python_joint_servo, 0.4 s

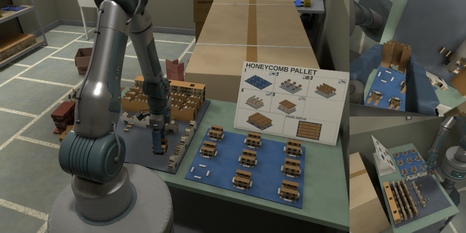R joints 55 30 133 3 16 75, 253 -315 109, 1 1 -100, 73 -68 1, 54. Torso joints 251. Base. Camera -543 114 872, 69 -43 -58, -56 -83 -5
arm.servo_j([0.965, 0.532, 2.326, 0.055, 0.279, 1.307])
arm.gripper.move(0.054)
torso.move(0.251)
base.move(0.000, 0.000, 0.000)

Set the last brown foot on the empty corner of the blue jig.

arm.servo_j([1.202, 0.558, 2.283, -0.010, 0.299, 1.263])
arm.gripper.move(0.048)
